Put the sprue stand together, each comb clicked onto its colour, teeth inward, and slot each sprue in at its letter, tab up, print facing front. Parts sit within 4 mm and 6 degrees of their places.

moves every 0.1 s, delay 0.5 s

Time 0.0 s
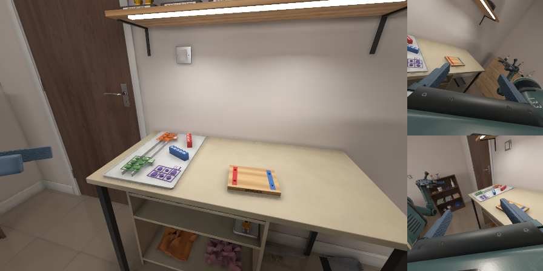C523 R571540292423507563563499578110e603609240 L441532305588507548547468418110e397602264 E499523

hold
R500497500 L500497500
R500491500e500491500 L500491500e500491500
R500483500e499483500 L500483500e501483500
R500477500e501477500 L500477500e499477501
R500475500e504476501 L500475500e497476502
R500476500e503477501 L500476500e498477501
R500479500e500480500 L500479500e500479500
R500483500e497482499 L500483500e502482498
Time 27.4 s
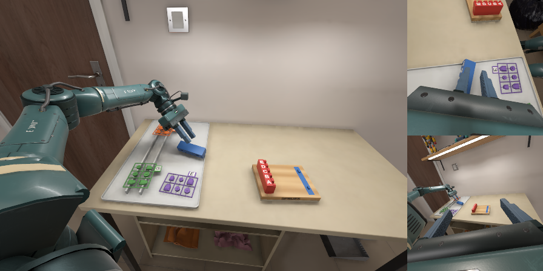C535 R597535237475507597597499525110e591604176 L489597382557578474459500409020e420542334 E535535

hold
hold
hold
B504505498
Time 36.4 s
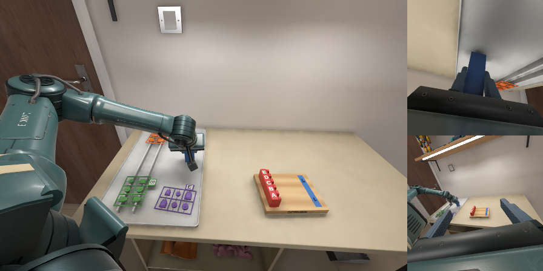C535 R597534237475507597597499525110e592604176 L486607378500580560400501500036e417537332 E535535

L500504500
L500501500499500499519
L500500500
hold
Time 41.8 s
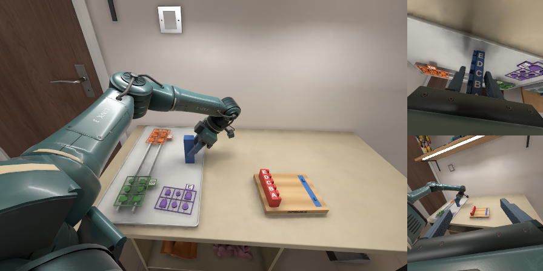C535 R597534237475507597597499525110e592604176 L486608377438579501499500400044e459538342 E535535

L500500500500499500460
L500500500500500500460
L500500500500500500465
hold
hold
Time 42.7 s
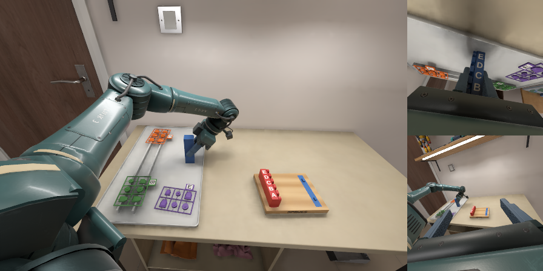C535 R597534237475507597597499525110e592604176 L485609377439579500500500400027e458538342 E535535

L507475497501495494500
L512468494502491492500
L517471491504489490500
L522479489506488489500
L525488487508488489500
L527495487509488489500e497493499
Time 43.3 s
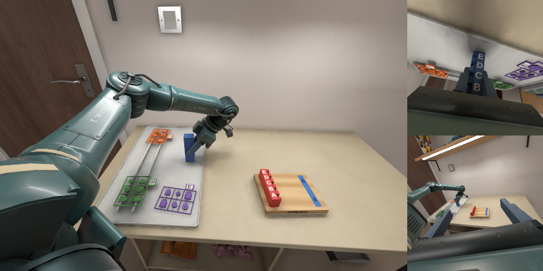C535 R597534237475507597597499525110e592604176 L485606377440580499502500400026e457537342 E535535

L527499487509488489500
L528500487509488489500
L528500487509488489500
L528500487510487489500
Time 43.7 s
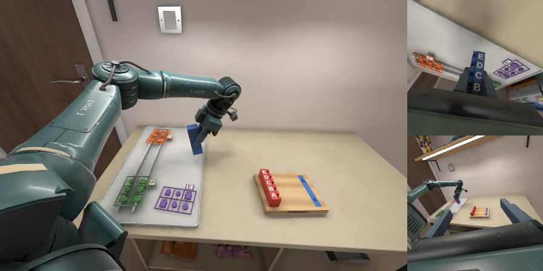C535 R597534237475507597597499525110e592604176 L493594373453588496517505402026e453531341 E535535

L528500487510487489500
L527500487509488489500
L527500488509488489500
L527500488510488489500
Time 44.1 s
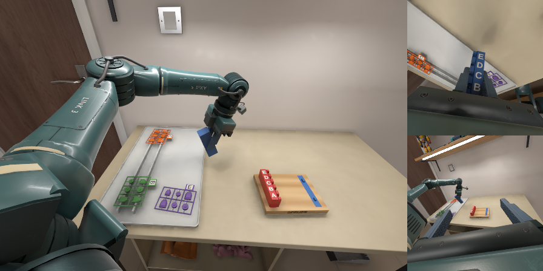C535 R597535237475507597597499525110e591604176 L505594368469595502536514408026e452530341 E535535

L527500487510488489500
L527500487509488490500
L527500488509488490500e515495499
L528499488510488489500
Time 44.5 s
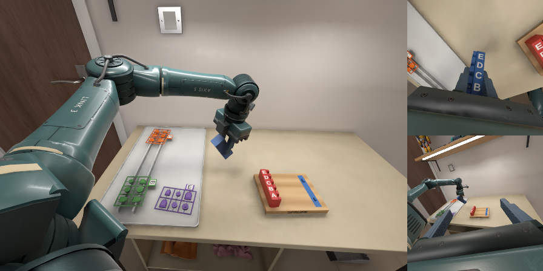C535 R597535237475507597597499525110e591604176 L517594362484598512555519419026e452529341 E535535

L527498488510487489500
L526499488509487489500
L526500488509488489500
L527501488510488489500
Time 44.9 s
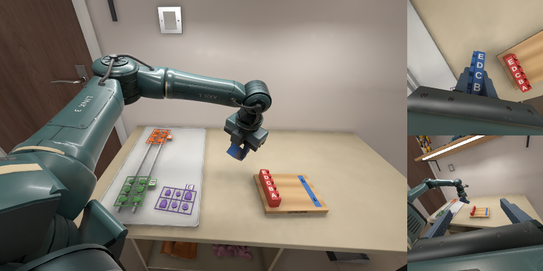C535 R597535237475507597597499525110e591604176 L529594356497597525572519433026e456529341 E535535

L527503489511488490500
L526505488511487491500
L525507488511487492500
L526510488512487493500
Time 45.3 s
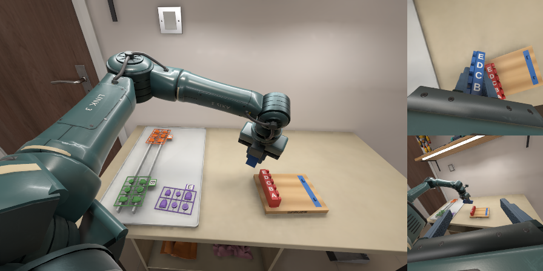C535 R597535237475507597597499525110e591604176 L541593351507592539586515450026e464528340 E535535

L526514488512487494500
L524516488512487495500
L520517489511488496500
L518517490510490498500
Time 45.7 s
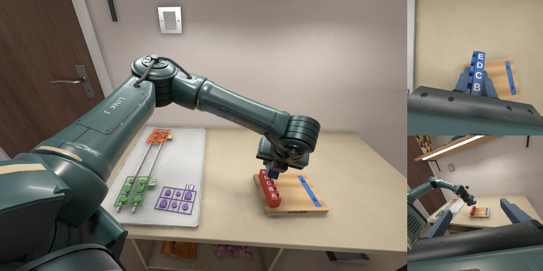C535 R597535237475507597597499525110e591604176 L553594346512583555595507469026e477529338 E535535

L512513494507494499500
L506507496504497499500
L502502499
hold
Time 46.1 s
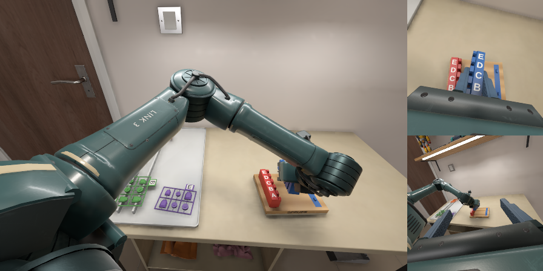C535 R597535237475507597597499525110e591604176 L564600340507570571599502488026e496535331 E535535

L500500500
hold
hold
hold
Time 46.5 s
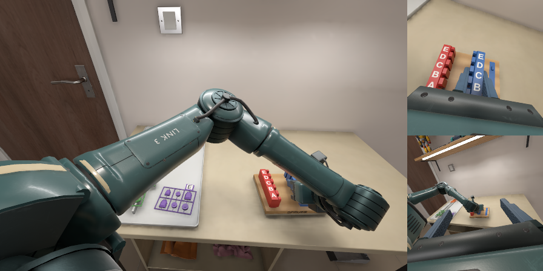C535 R597535237475507597597499525110e591604176 L569605337501562579600500499026e506541323 E535535

hold
L506501503500499501500
L513502505501499501500
L523503507
L529504510501499500500
L524507509
L516510505
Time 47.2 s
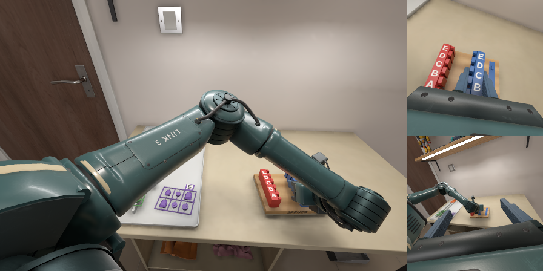C535 R597535237475507597597499525110e591604176 L570605337501562579600499499026e507541323 E535535

L508510502
L503508500
L500505500500500501500
L499505500
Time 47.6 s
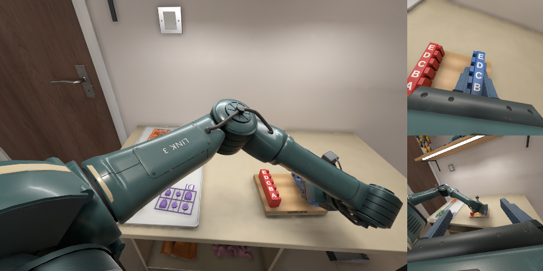C535 R597535237475507597597499525110e591604176 L579606341499561579600501501026e513545317 E535535

hold
hold
L499506500499499500500
L499510499498499501500
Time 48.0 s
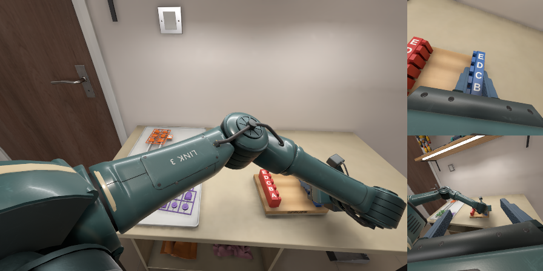C535 R597535237475507597597499525110e591604177 L583610342499560580600501501026e516548314 E535535

L499516499497500501500
L498521499496500501500
L498523499495500502500
L498524498
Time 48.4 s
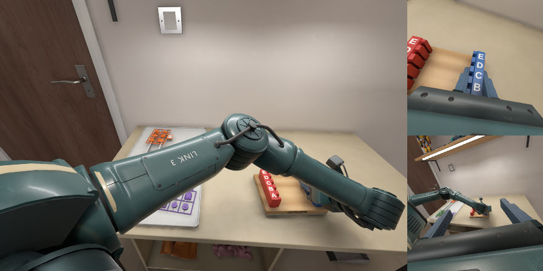C535 R597535237475507597597499525110e591604177 L583611342499560580600501500026e516549313 E535535

L498525498494500502500
L498523499
L498516499496500502500
L499508500498499501500
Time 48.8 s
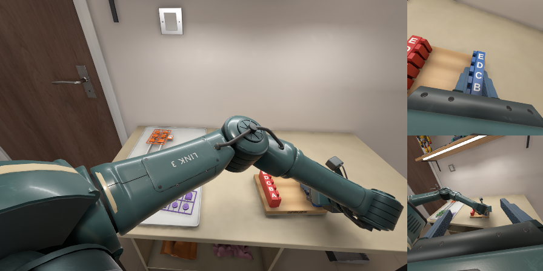C535 R597535237475506597597498525110e592604177 L584611343499559580600501500027e517550314 E535535

L499502500499499501500
L499497500
L499496500
hold
hold
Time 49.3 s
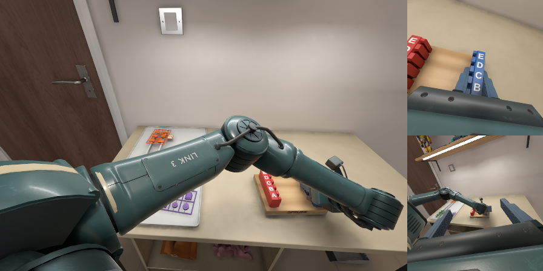C535 R597535237475506597597498525110e592604177 L583611343499560580600501500027e516550314 E535535

hold
L500498500500499500514
L500499500
L500501499499500501500
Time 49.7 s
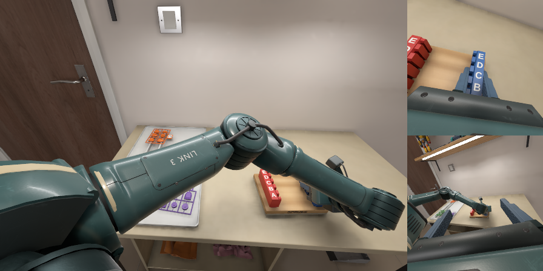C535 R597535237475507597597499525110e591604176 L583611342499560580600501500026e515549313 E535535

hold
hold
hold
hold
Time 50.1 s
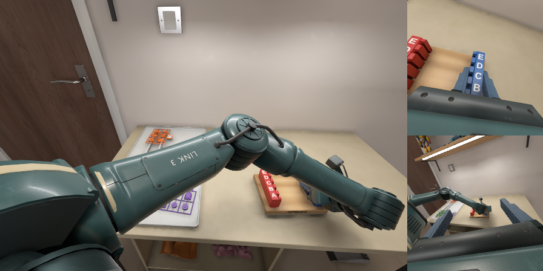C535 R597535237475507597597499525110e591604176 L583611342499560580600500501029e516549313 E535535

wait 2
L500494495499500500510
L499487490497501500500
L492478485493501500500e491478512
L483473483488502500500
L469481492485502500500
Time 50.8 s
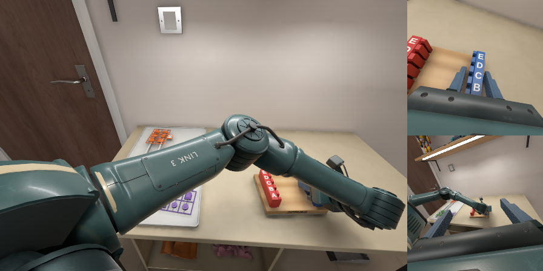C535 R597535237475507597597499525110e591604176 L583611342498560580600501501040e516549313 E535535

L455491502482502501500
L448496507481503501500
L447498508481503500500
L447499508481502501500
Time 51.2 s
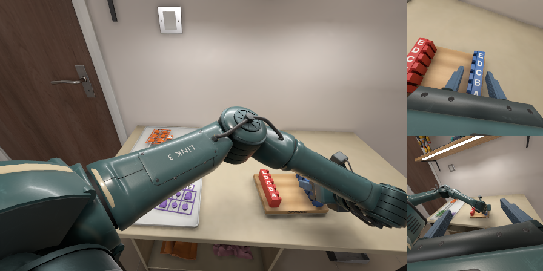C535 R597535237475507597597499525110e591604177 L582606338499565576600501500050e514544315 E535535

L447500508481502502500
L446501508481503502500
L446503508481503502500e436502510
L447504507481502502500e440504504
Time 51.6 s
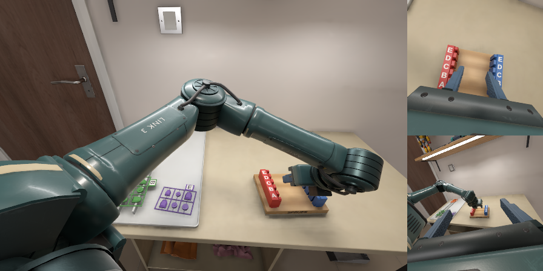C535 R597535237475507597597499525110e591604176 L564601337501582558600502495050e495537331 E535535

L447503507481502502500e443505499
L447504507481503502500e447506495
L447503507481503502500
L447504507481503502500
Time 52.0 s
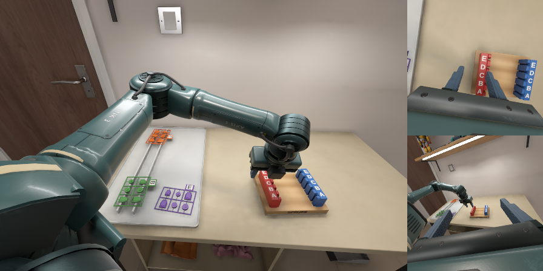C535 R597535237475507597597499525110e591604177 L541601341502595533600501491050e468537341 E535535

L449505507482503503500
L454505507484502503500
L461504505486502502500
L473502504491502501500
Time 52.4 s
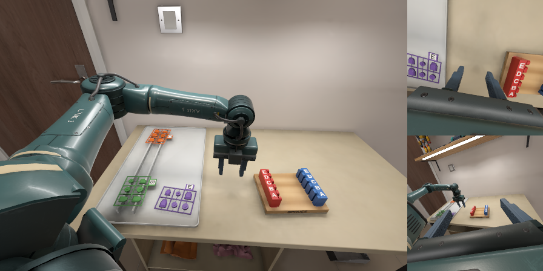C535 R597535237475507597597499525110e592604176 L518602344500600504599501487050e443539341 E535535

L485501502495501501500
L494501501
hold
hold
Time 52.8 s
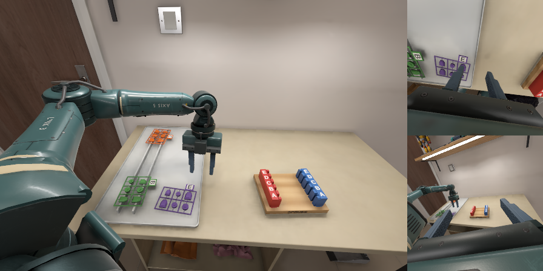C535 R597535237475507597597499525110e591604176 L496604347496597477599500483050e427542337 E535535

hold
hold
L501505499
L501511497500500500491
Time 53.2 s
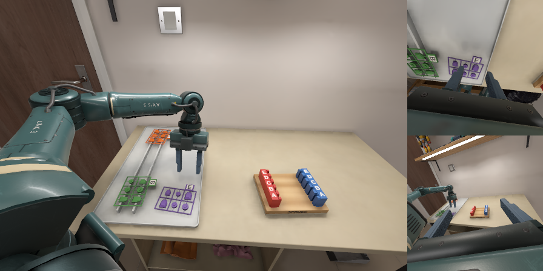C535 R597535237475507597597499525110e591604176 L488605348495595468598500482050e422543335 E535535

L500518494
L500523493
L500524492
L500521493
L500516495
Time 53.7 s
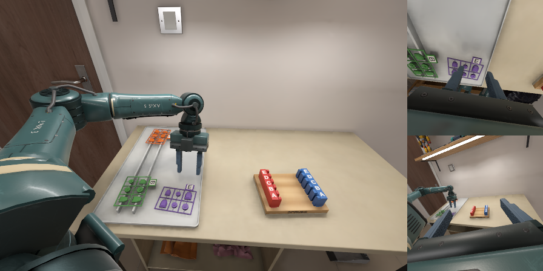C535 R597535237475507597597499525110e591604177 L488606348494595468598500482050e423543335 E535535

L499511496
L500507498
L500504499
hold
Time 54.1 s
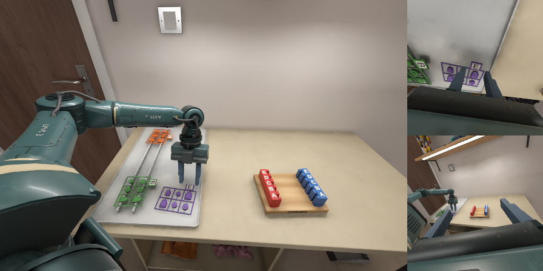C535 R597535237475507597597499525110e591604176 L488616344494595468598500481041e423546335 E535535

hold
L500502500499500500484
hold
hold
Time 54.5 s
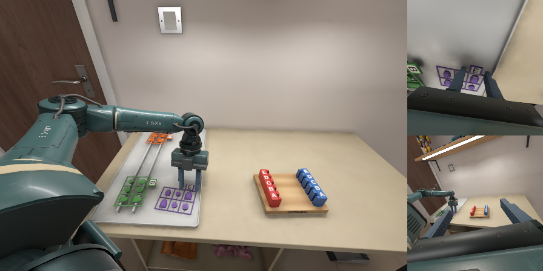C535 R597535237475507597597499525110e591604177 L487620343494595468598500481042e423548335 E535535

hold
hold
hold
L500496500502500499500
L500488500505500499500e494490498
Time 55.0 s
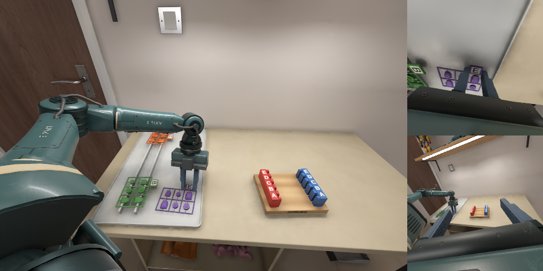C535 R597535237475507597597499525110e591604177 L487620343494594468598500482028e423548335 E535535

L502475501509499498500e491487496
L506465501512498498500
L513464500515498498500
L520468498517498498500
L527473496518497498500
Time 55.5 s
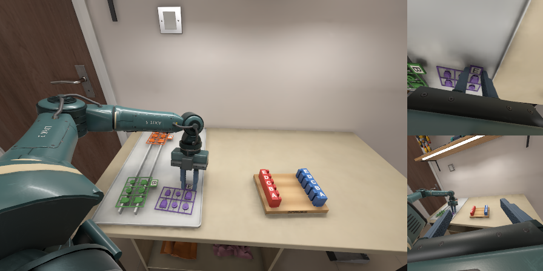C535 R597535237475507597597499525110e591604176 L487619343494595470598500482027e423548335 E535535

L531477495518497498500
L532480495517498498500
L533480495517498498500
L533481494518497498500
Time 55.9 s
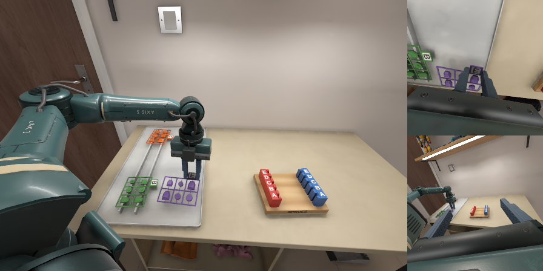C535 R597534237475507597597499525110e592604176 L492605343498599489599500484027e419542333 E535535

L532484494518497498500e539486509
L532486495517497498500e542486507
L532487495517497499500e545487505
L531489494518498499500
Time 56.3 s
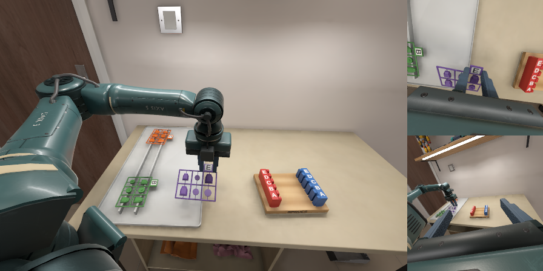C535 R597534237475507597597499525110e592604176 L505594341501599516599501488027e428538337 E535535

L531490494518498499500
L531491494518497499500e553488493
L531494493518497499500e553481488
L531495493517498499500e553475481
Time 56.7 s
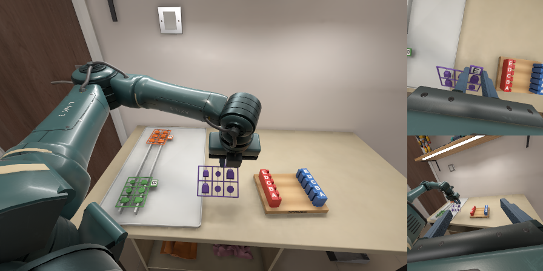C535 R597535237475507597597499525110e591604176 L520587339503591542600500493027e445533341 E535535

L530496493517498500500e553474475
L526498494515498500500e546480474
L522499495513498500500e538487476
L515499497508499500500e526490481
